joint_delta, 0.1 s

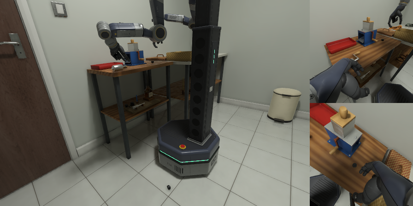R joints 57 53 -84 98 54 -88 36, 429 -188 969, -47 12 -88, 88 7 -46, 59, tips 15 10 124, 24 84 125, 6 84 125, -10 40 66, -21 39 60. L joints 54 6 11 85 43 -115 -63, 274 324 883, -22 -54 -81, -93 36 1, 47, tips 15 -14 125, 23 -81 127, 6 -71 123, -10 -40 66, -22 -39 59. Torso joints 703. Base. Camera -518 918 950, 64 -67 -37, -74 -67 -6

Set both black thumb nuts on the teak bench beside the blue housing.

R500500500500500500500501t500500500i500500500m500500500r500500500l500500500 L500500500500500500500518t500525498i494476497m500528457r500500500l500500499 B500500500
